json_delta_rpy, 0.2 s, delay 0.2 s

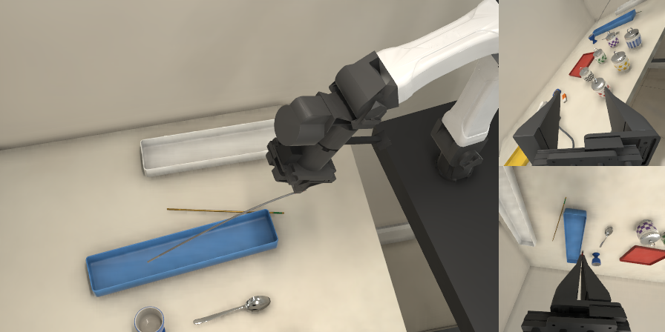R 376 -277 195, 50 -1 -87, 0 100 -1, 1. L 274 323 182, 72 -65 -24, -65 -53 -54, 75. Camera 638 286 1329, -15 -48 -86, -95 31 -1

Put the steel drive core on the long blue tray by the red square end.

{"right": {"position": {"x": 28.4, "y": -8.4, "z": 0.5}, "rotation": {"roll": -0.1, "pitch": 0.0, "yaw": -0.8}, "grip": 0.00}}
